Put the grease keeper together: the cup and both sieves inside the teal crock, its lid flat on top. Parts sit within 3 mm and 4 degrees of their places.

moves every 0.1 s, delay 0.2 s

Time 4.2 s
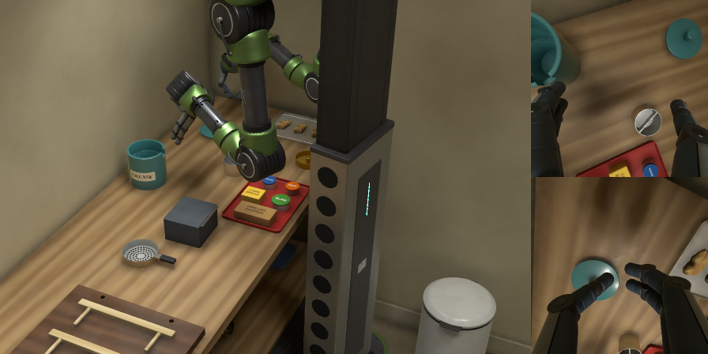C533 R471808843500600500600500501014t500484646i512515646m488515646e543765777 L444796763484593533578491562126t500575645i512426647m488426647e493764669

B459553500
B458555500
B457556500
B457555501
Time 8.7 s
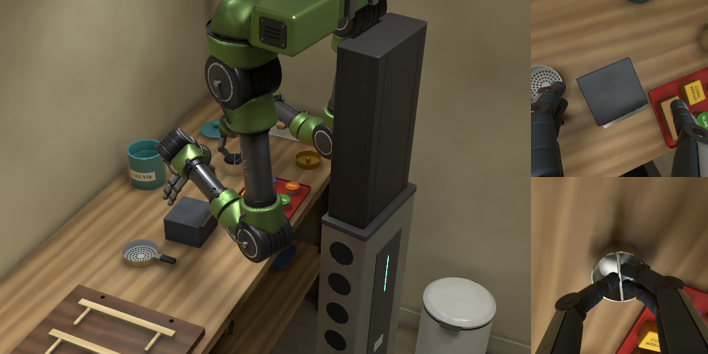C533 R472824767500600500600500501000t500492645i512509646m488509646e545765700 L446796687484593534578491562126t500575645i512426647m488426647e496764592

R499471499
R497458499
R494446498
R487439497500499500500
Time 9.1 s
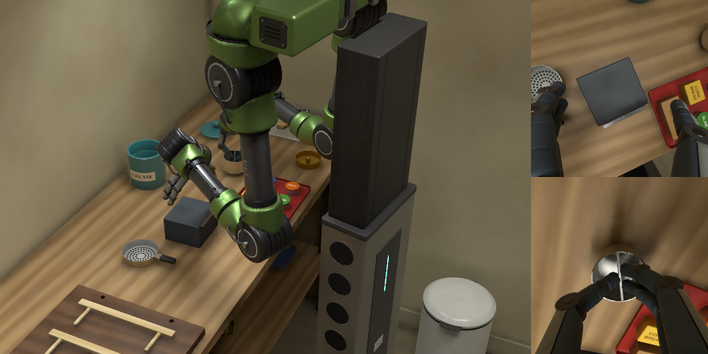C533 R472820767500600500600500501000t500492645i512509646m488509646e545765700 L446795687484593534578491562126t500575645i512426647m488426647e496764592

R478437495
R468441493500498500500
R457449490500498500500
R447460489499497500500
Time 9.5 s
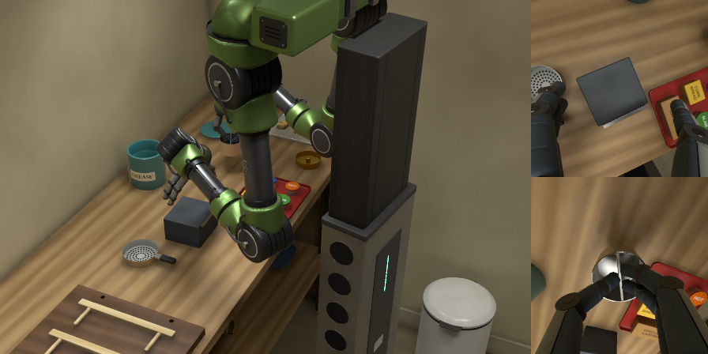C533 R470805767500600501600500501000t500492645i512509646m488509646e542764703 L446795687484593534578491562126t500575645i512426647m488426647e496764592

R440472487499497500500
R435482486499497500500
R433490485500497500500
R431495485500497501500
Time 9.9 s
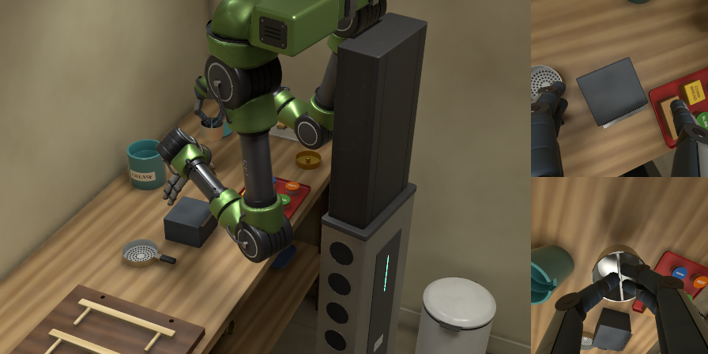C533 R453788764500600500600500504000t500492645i512509646m488509646e531762710 L446795687484593534578491562126t500575645i512426647m488426647e496764592

R431498486500497501500
R433501486
R437502487500498501500
R445504488
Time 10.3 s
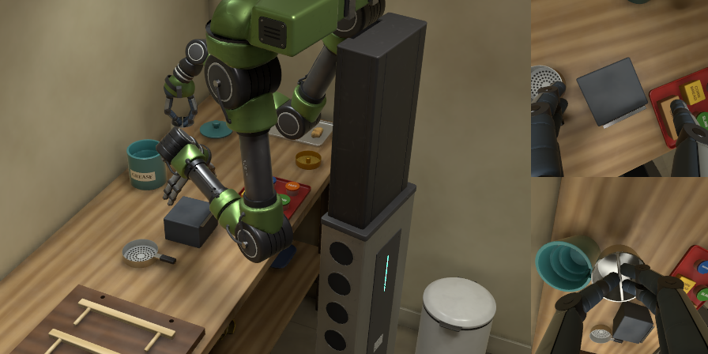C533 R431786760501600500600499508000t500492645i512509646m488509646e517757716 L446795687484593534578491562126t500575645i512426647m488426647e496764592

R454505490501499501500
R466506492
R478507495
R488506497
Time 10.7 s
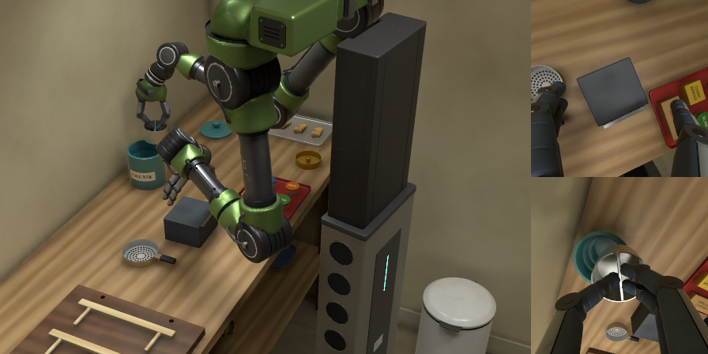C533 R412787756501600500600499509000t500492645i512509646m488509646e504750718 L446796687484593534578491562126t500575645i512426647m488426647e496764592

hold
hold
hold
hold
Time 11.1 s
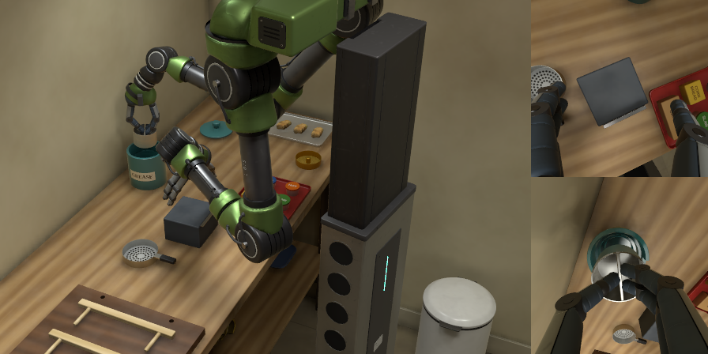C533 R406789755500600500600500510000t500492645i512509646m488509646e500747718 L446795687484593534578491562126t500575645i512426647m488426647e496764592

hold
hold
R502499500
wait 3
R501504500
R501511500
R501523500
R501533500499500500500
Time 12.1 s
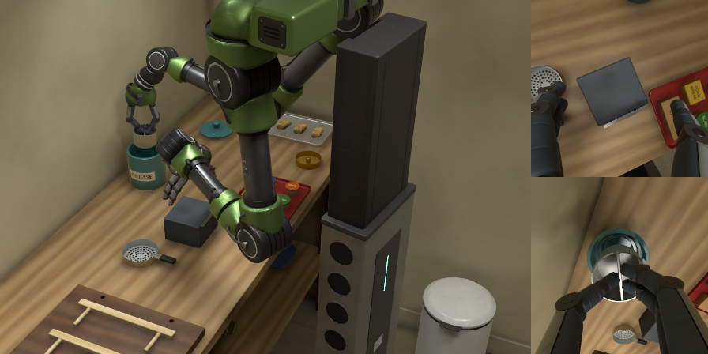C533 R406790755500600500600500510000t500492645i512509646m488509646e500747718 L446795687484593534578491562126t500575645i512426647m488426647e496764592

R501539500
R501539500
R500534500
R500527500t500508497i500492497m500492497
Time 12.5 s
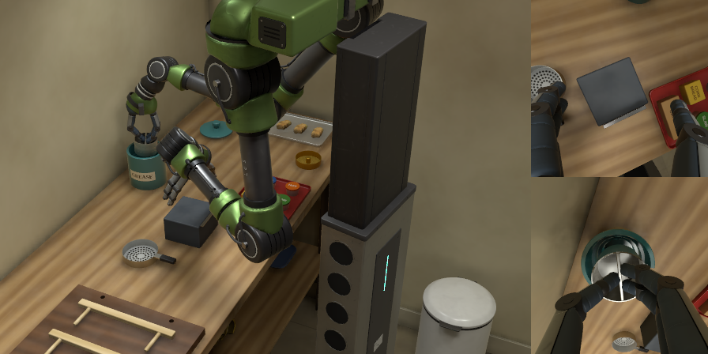C533 R406799755500600500600500510000t500492645i512509646m488509646e501748718 L446795687484593534578491562126t500575645i512426647m488426647e496764592

R500521499
R500518499
R500516499
R501513499
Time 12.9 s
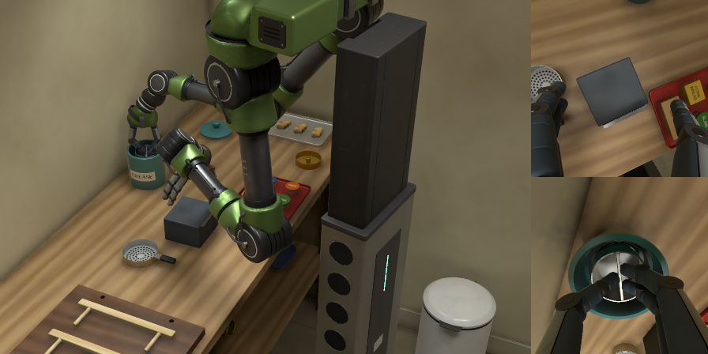C533 R406809755500600499600500510000t500492645i512509646m488509646e501747718 L446795687484593534578491562126t500575645i512426647m488426647e496764592

R501508499
hold
hold
hold
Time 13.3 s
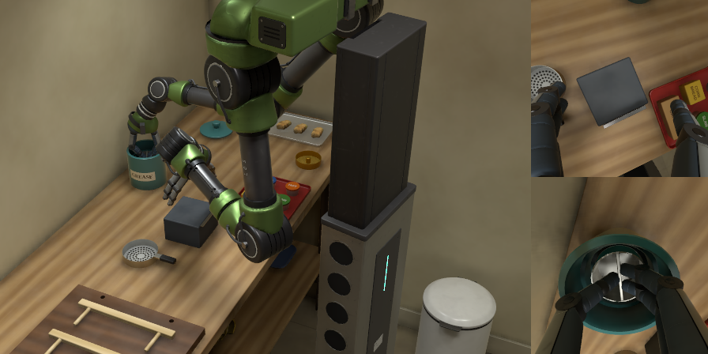C533 R406814755500600499600500510000t500492645i512509646m488508646e500747719 L446796687484593534578491562126t500575645i512426647m488426647e496764592

hold
Rt500504498i500496498m500496498
Rt500499500i500499500m500499500
Rt500498500i500502500m500502500
Rt500498500i500503500m500503500
hold
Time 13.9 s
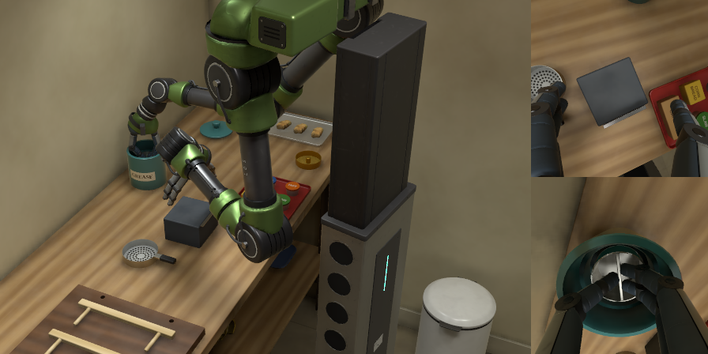C533 R406814755500600500600500510001t500491645i512509646m488509646e500747719 L446796687484593534578491562126t500575645i512426647m488426647e496764592

hold
Rt500498500i500500501
R501500500i500500501
Ri500499500
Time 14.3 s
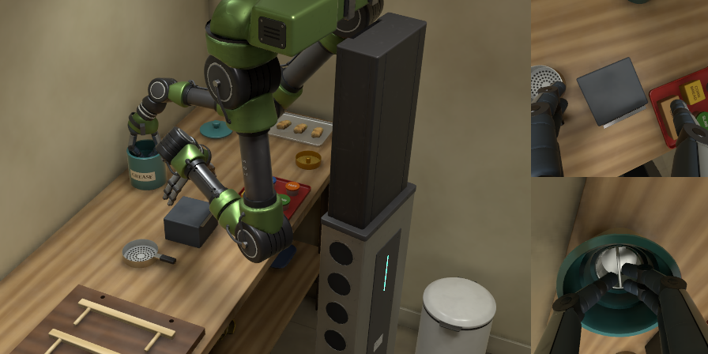C533 R406814755500600500600500510005t500489646i512511646m488511646e500747719 L446795687484593534578491562126t500575645i512426647m488426647e496764592

Ri500500499
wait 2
R501494499
R501487499
R501476499
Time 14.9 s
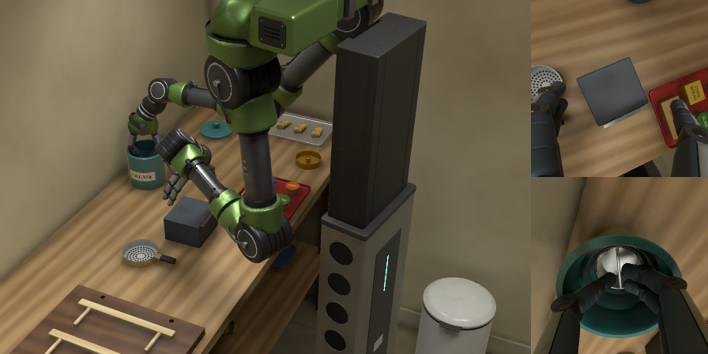C533 R406814755500600500600500510007t500487646i512511646m488512646e500747719 L446796687484593534578491562126t500575645i512426647m488426647e496764592

R501467500t500495500i500505500m500504500
R505462500t500493500i500507500m500507500
R511462502
R525469504501500502500
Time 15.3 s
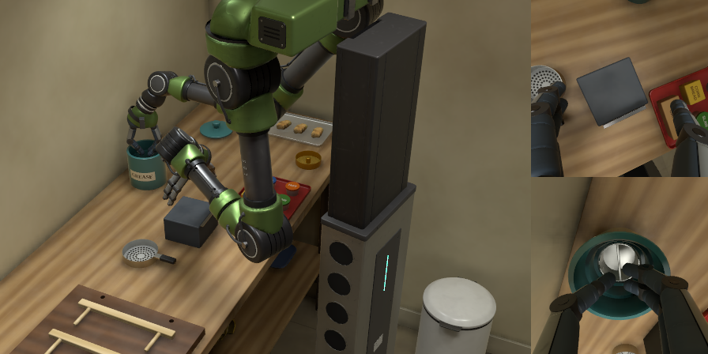C533 R406807755500600500600500510011t500485646i512513646m488513646e501748718 L446796687484593534578491562126t500575645i512426647m488426647e496764592

R539477507502500503500
R554486509503500506500
R563490511505500509500
R568494511507500512500
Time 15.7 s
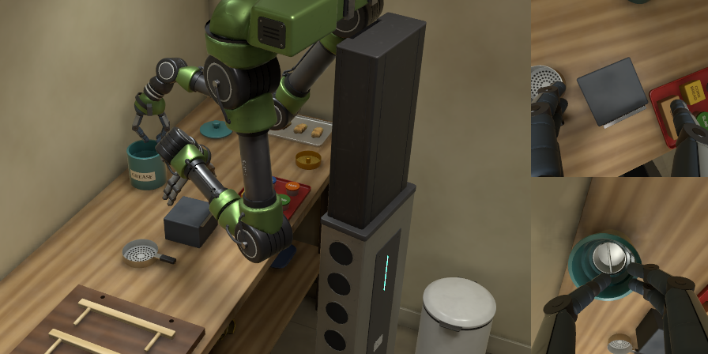C533 R413798756498600501600502510021t500481646i512518646m488518646e506751717 L446796687484593534578491562126t500575645i512426647m488426647e496764592

R569496511509500514500
R569498511510500514500
R569499511511500514500
R569500511512500512500
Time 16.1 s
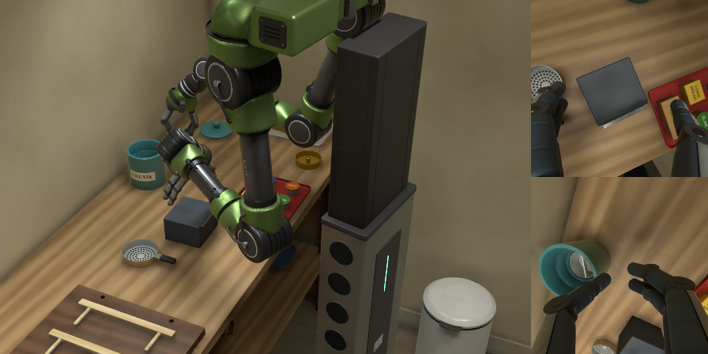C533 R434796760484598509598515510021t500480646i512518646m488518646e526761710 L446795687484593534578491562126t500575645i512426647m488426647e496764592

R569500511513500510500
R570500511512501507500
R571500512511501504500
R571500512508502500500
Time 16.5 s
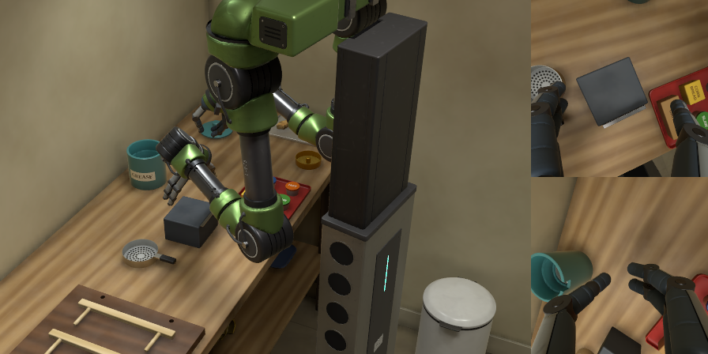C533 R456795765471593521596526513021t500480646i512518646m488518646e547765697 L446795687484593534578491562126t500575645i512426647m488426647e496764592

R571499512506502496500
R570499513502502493500
R570499513498501490500
R569500514494501488500
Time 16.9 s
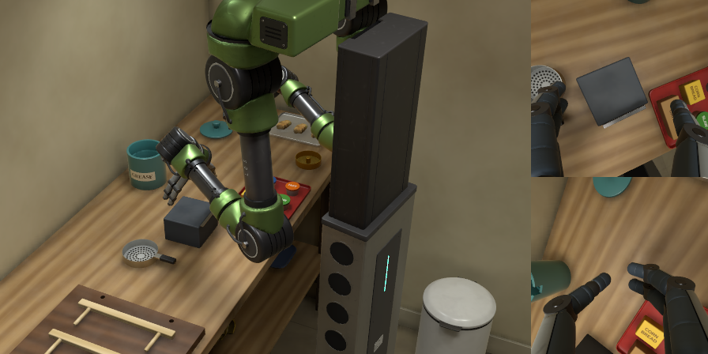C533 R479795769471591530596526514021t500480646i512518646m488518646e557764684 L446795687484593534578491562126t500575645i512426647m488426647e495764592

R569501514491501487500
R568503514488500488500
R567507514486500489500
R565514514485500491500
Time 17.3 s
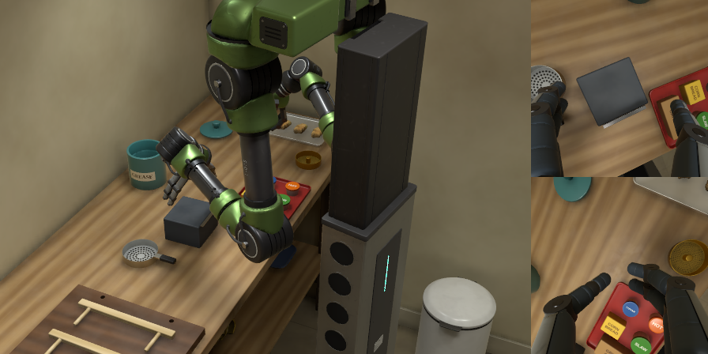C533 R501796773482595525598516512021t500480646i512518646m488519646e555764681 L446795687484593534578491562126t500575645i512426647m488426647e495764592

R563521513485500492500
R555531512486500494500
R546539510488500496500
R531542506491500498500
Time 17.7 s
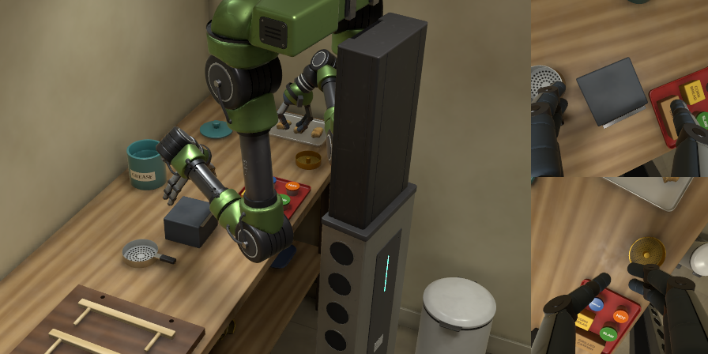C533 R521800777490599510599509511021t500480646i512518646m488519646e551765688 L446795687484593534578491562126t500575645i512426647m488426647e495764592

R519539503
R508530501
R503521499499500499500
R501511499
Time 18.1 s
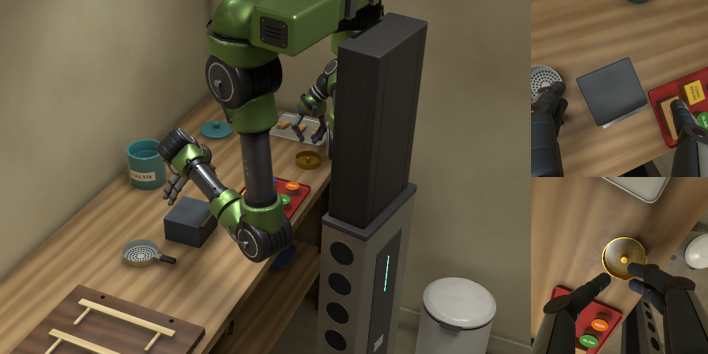C533 R531813779492600500599508510021t500480646i512518646m488519646e550765695 L446795687484593534578491562126t500575645i512426647m488426647e495764592

R500505499
hold
hold
hold
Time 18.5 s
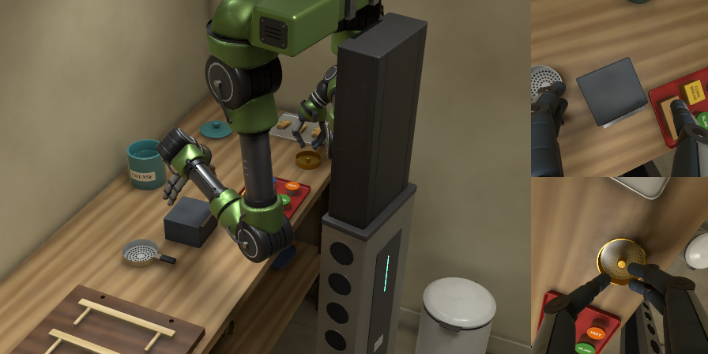C533 R532818779493600499599507510021t500480646i512518646m488519646e550765695 L446795687484593534578491562126t500575645i512426647m488426647e495764592

hold
hold
hold
R500499498
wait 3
R500503499
R500508499
R500516499
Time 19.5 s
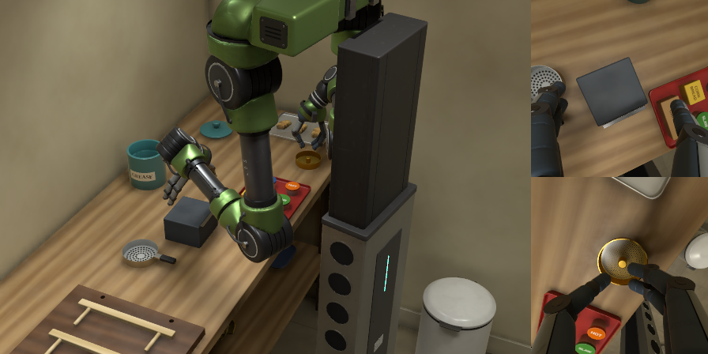C533 R531818779493600499599507510021t500480646i512518646m488519646e550765695 L446795687484593534578491562126t500575645i512426647m488426647e495764592

R500522499
R500525499
R500525499t500504500i500497500m500496500
R500521499t500505500i500496500
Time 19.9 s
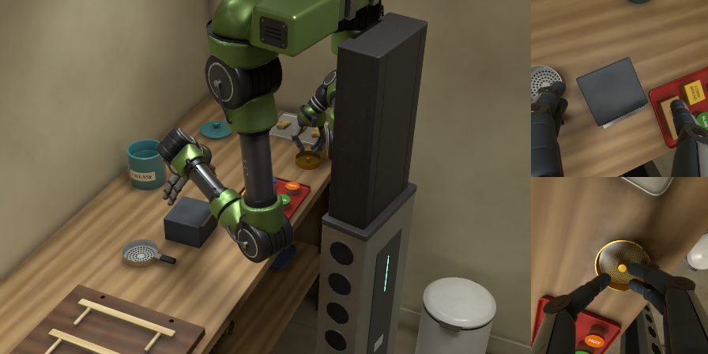C533 R531823779493600499599507510021t500480646i512518646m488519646e550765695 L446795687484593534578491562126t500575645i512426647m488426647e495764592

R500516499t500505500m500496500
Rt500505500i500496500m500495500
Rt500505500i500496500
Rt500505500i500496500m500495500
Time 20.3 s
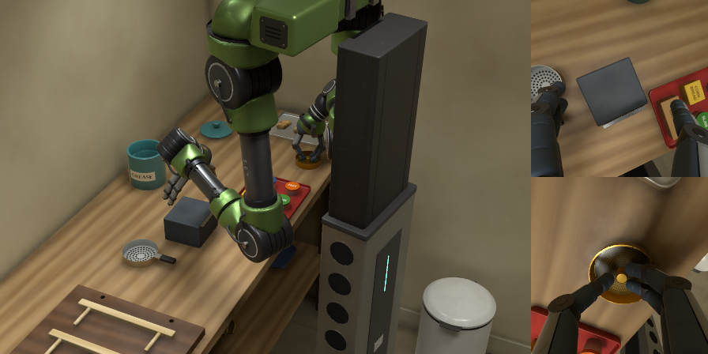C533 R531830779493600499599507510012t500485646i512515646m488515646e550765696 L446795687484593534578491562126t500575645i512426647m488426647e495764592

Rt500500499i500499500m500501500
Rt500507497i500496498m500495498
Rt500514493i500490496m500489495
Rt500519490i500486494m500485493
hold
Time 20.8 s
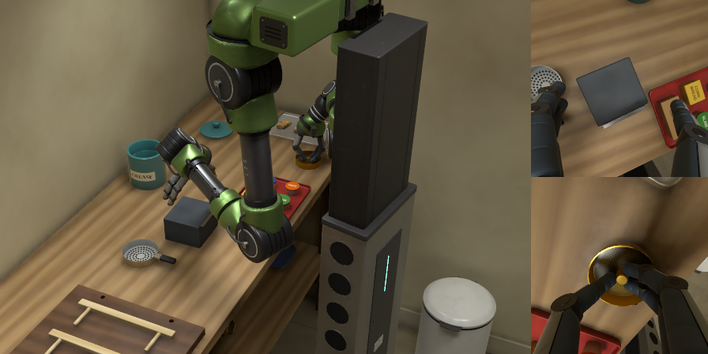C533 R531830779493600499599507510007t500489645i512512646m488512646e550765696 L446796687484593534578491562126t500575645i512426647m488426647e495764592

R501497499t500516492m500486494
R501492499
R500483499
R499471499
